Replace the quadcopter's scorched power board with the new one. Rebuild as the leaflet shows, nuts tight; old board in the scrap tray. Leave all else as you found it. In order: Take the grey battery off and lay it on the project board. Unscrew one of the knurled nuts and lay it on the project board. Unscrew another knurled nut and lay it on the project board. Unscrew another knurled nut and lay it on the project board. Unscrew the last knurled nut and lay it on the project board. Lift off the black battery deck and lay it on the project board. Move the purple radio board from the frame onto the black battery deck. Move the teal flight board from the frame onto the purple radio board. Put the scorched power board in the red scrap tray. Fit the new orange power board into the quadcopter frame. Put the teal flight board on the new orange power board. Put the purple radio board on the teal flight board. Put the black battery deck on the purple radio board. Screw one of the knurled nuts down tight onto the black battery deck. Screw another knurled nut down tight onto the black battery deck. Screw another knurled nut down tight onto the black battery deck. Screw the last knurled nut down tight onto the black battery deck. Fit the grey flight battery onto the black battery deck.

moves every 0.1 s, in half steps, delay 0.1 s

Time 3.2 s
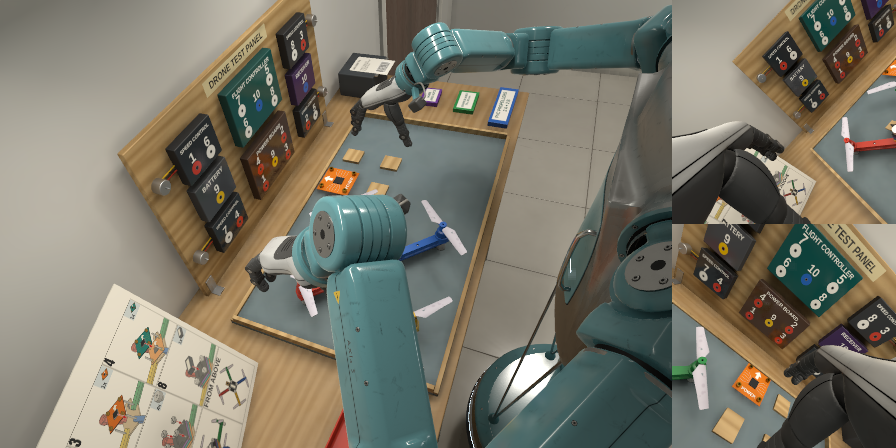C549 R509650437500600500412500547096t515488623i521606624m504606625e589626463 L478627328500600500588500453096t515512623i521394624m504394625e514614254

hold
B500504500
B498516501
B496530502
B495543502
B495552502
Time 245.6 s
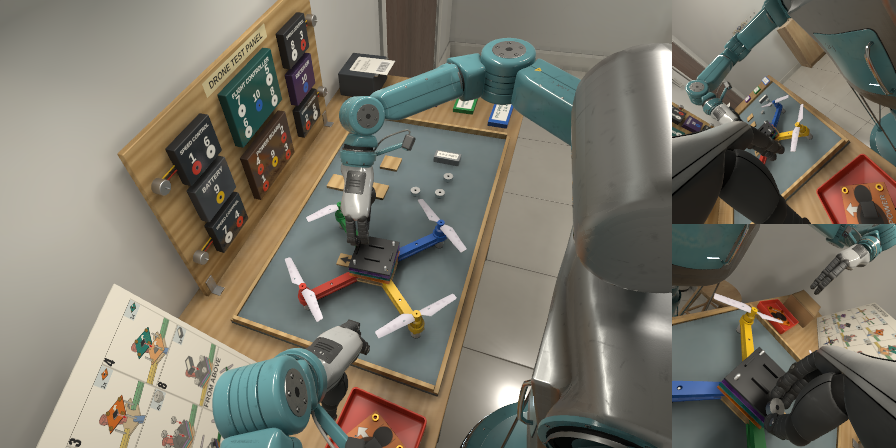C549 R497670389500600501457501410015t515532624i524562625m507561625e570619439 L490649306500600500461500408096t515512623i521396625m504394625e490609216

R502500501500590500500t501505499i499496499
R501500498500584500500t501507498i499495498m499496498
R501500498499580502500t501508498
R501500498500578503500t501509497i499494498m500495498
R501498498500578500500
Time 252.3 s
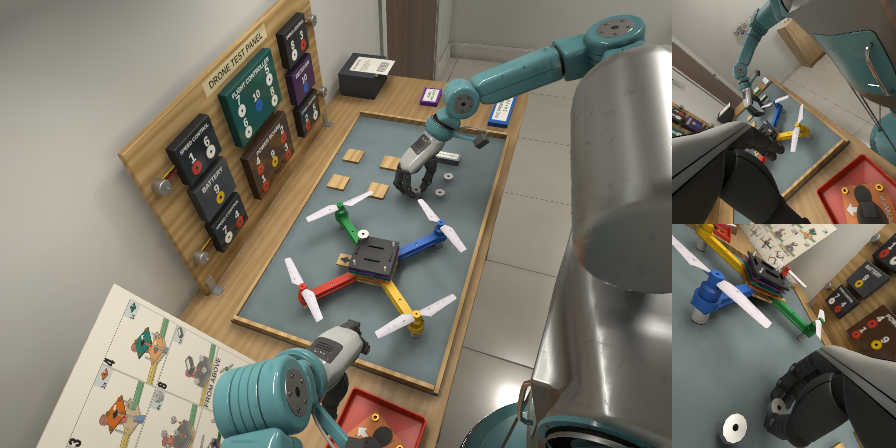C549 R527688433500600500408500462014t515531623i524560625m506561625e617619445 L490649306500600500461500408096t515512623i521396625m504394625e490609216

hold
R500496500
R500470500
R500442500
R500422500
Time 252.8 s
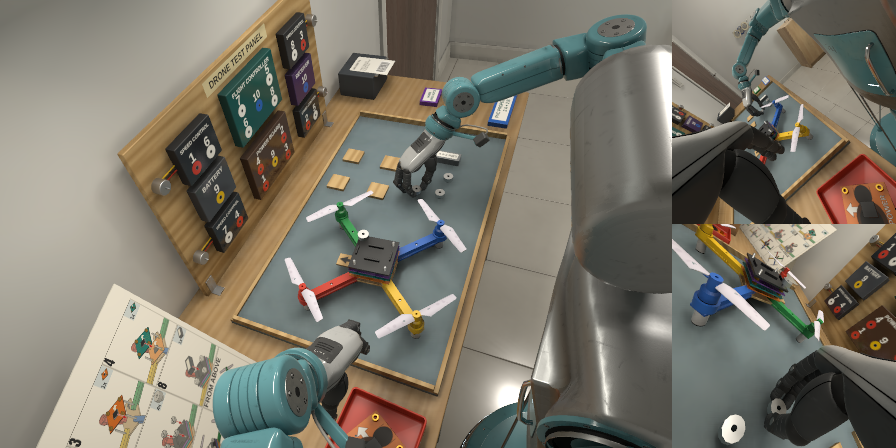C549 R527685433500600500408500461014t515531624i523560625m506561625e617618445 L490649306500600500461500408096t515512623i521396625m504394625e490609216

R497414497500496500500
R493416481500476500500
R486428460500450500500e464466506
R479456438500422500500t500508497
R473482423500402500500t500510497i499495498m500496499
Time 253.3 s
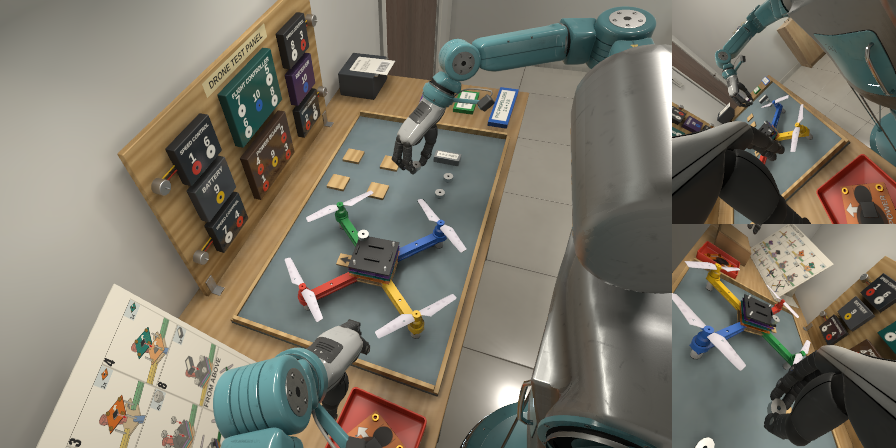C549 R525662427500600500421500439014t515531624i523560625m506561625e611611445 L490649306500600500461500408096t515512623i521396625m504394625e490609216

R471498413498392499500t500511497i499494498m500495499
R471500413498390499500e370486488
R471500413500392500500m500494498e366484474
R472500414499392502500e364488460
R471502416499392502500e367496447
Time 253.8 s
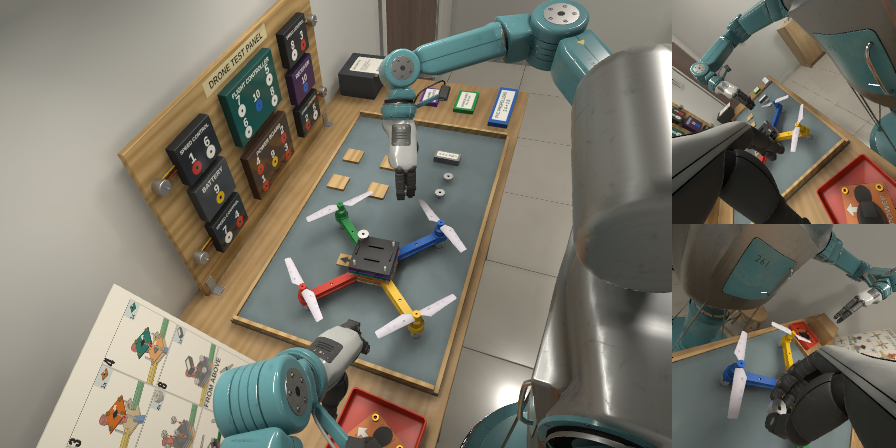C549 R518661406500600500498500400013t514532624i523560625m506561625e584608443 L490649306500600500461500408096t515512623i521396625m504394625e490609216

R470500415500392500500e370498431
R471500413500392500500e375498416
R471502413500392500500e386500405
R472502414500394503500e402500399
R476506420500400503500e420498399
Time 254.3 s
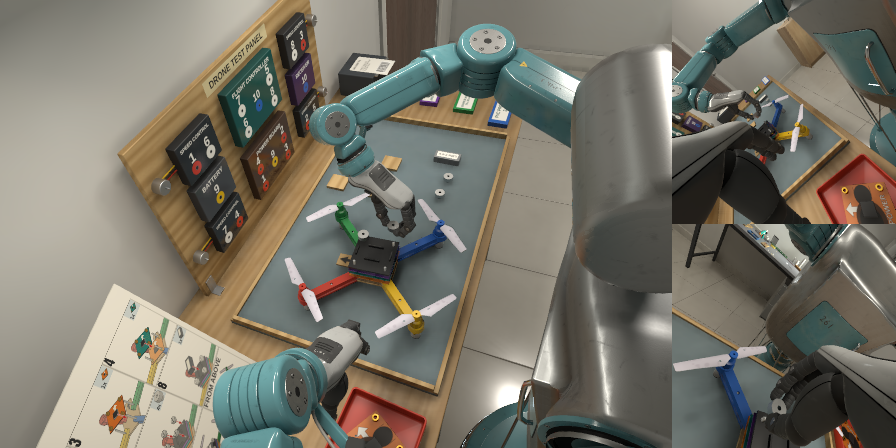C549 R510662381500600500589499455013t514532624i523560625m506561625e545607418 L490649306500600500461500408096t515512623i521396625m504394625e490609216

R482514438500422500500
R486522460500450500500
R493518481500476500500
Rt501507498i500496499m500496498
hold
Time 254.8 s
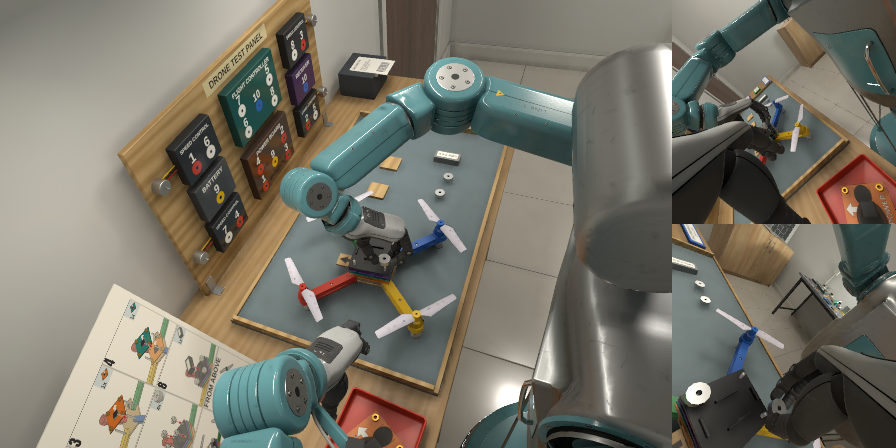C549 R506665369501600500600499505013t514532624i523560625m506561625e536609405 L490649306500600500461500408096t515512623i521396625m504394625e490609216

R502500501499500502500
hold
hold
R499506502502502501500
R499512502
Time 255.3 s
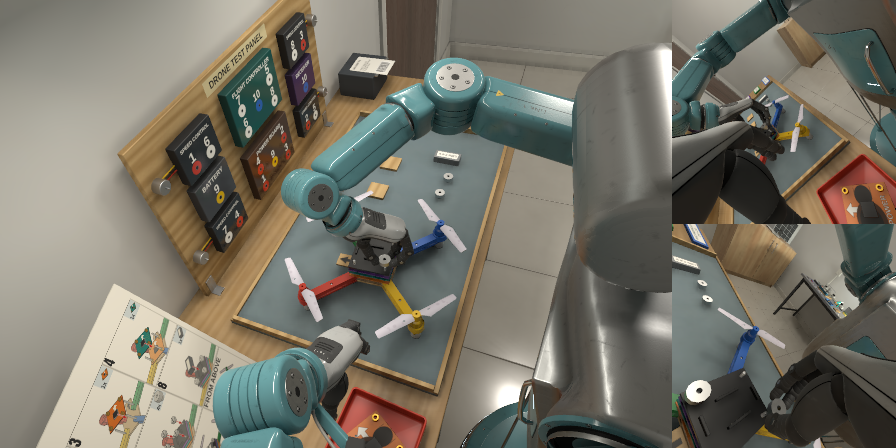C549 R506665369500600499600500505014t515531624i524559625m506561625e537609405 L490649306500600500461500408096t515512623i521396625m504394625e490609216

R499514502
R499514502
R500512500
R500512500500508500500
R500508500500548500500e510504522
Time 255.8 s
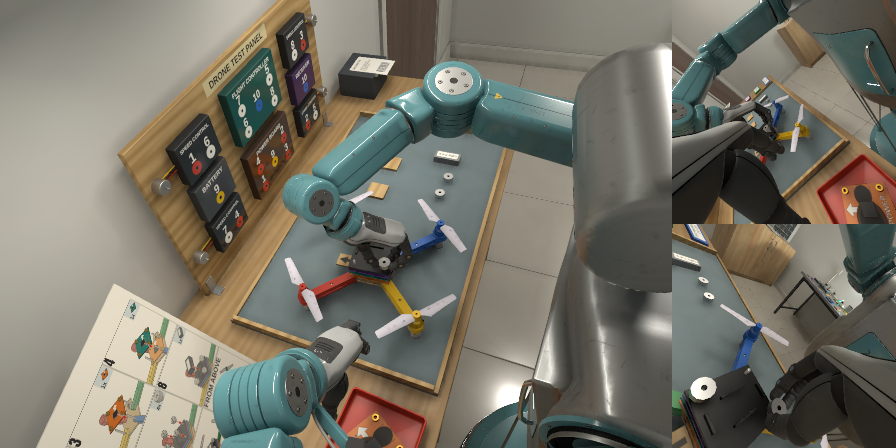C549 R506669369500600500600500504014t515531624i524559625m506561625e536611406 L490649306500600500461500408096t515512623i521396625m504394625e490609216

R502504501500594500500e527502549
R502500501500616500500t502508498i498495498
R502500501500620500500t502510497m500495498e558498577
R500502500500620500500t502511497i498494498
R500500500499620502500i499494498e578484575
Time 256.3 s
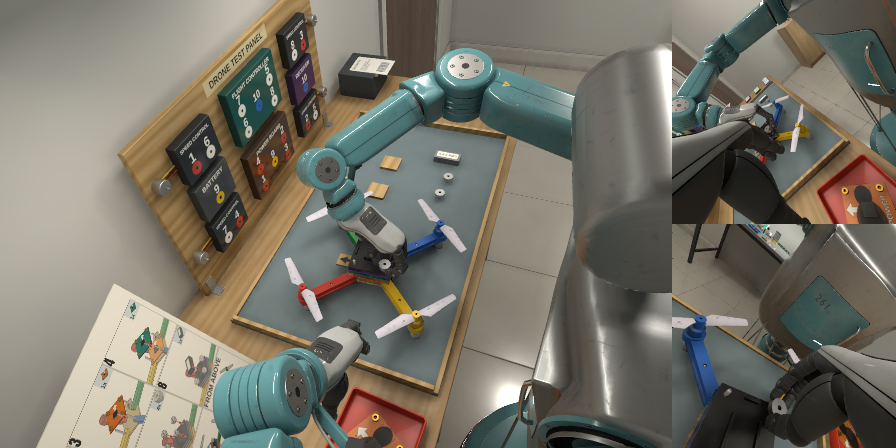C549 R506670369500600501565501424013t514532624i524560625m506561625e549611423 L490649306500600500461500408096t515512623i521396625m504394625e490609216

R502500501499620502500
R500500500499618502500e583460554
R500500500499608502500
R500500500499598502500e549430510
R500500500499578502500
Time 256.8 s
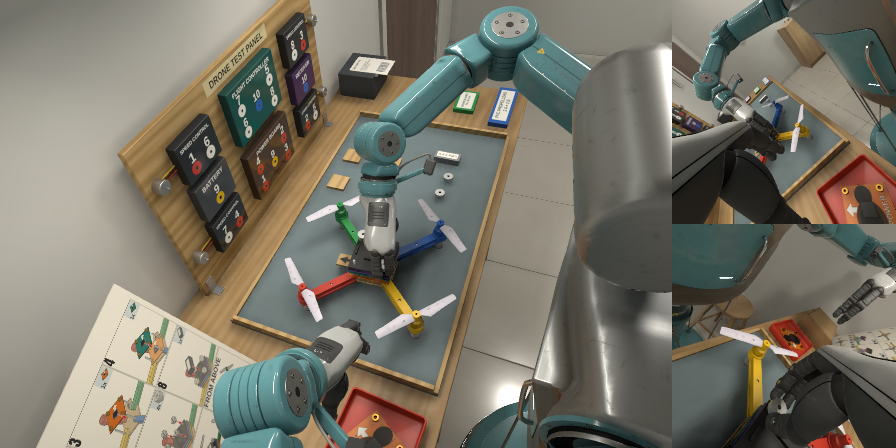C549 R506670369500600501466501406013t514532624i524560625m506561625e567599433 L490649306500600500461500408096t515512623i521396625m504394625e490609216

R500500500499550502500
R500500500499530502500e504454480
R500500500500522500500t502506498i499496498m500496499
R500500500500520500500
R500500500500520500500i499495499e494450464
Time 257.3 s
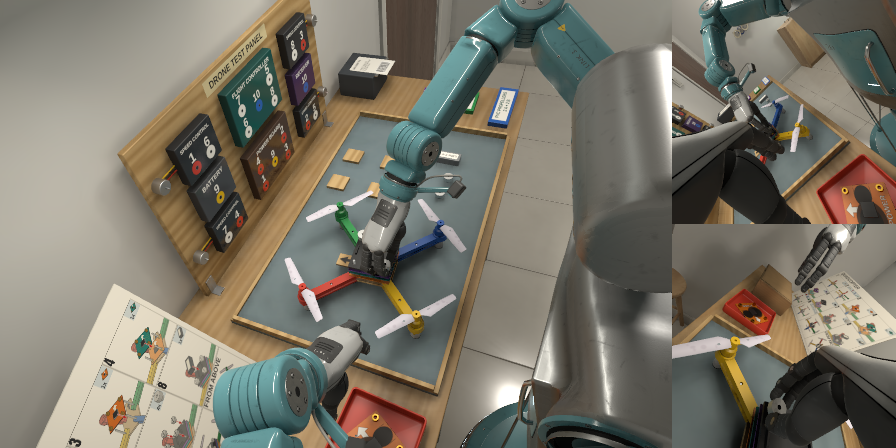C549 R506670369499600501432500426014t515532624i524560625m506561625e569585428 L490649306500600500461500408096t515512623i521396625m504394625e490609216

R500500500500520500500
R498500499500520500500
R500500500501520498500e489444441
R503500500501522498500e495470465
R503502500498522499500e502502504
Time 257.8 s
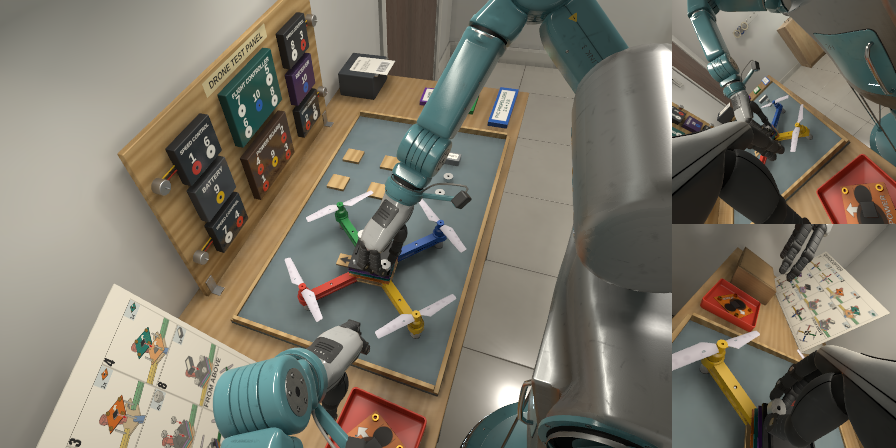C549 R506670369500600501421500439014t515531624i524559625m506560625e567573417 L490649306500600500461500408096t515512623i521396625m504394625e490609216

R501502498498526499500t502509498
R501502498500548500500t502510498m500495498
R500500500500572500500t502511497i498494498e493558543
R500500500499588502500t503511497
R498500499500604500500e444510464
